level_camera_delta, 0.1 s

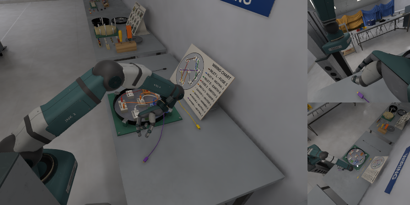R -45 615 517, -16 55 -82, -96 10 25, 6, tips 15 31 124, 15 62 125, 6 43 74. Base. Camera 766, 0 65 76, 100 0 0

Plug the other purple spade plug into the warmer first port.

R500500500500500500501t500500500i500500500m500500499 B551499482
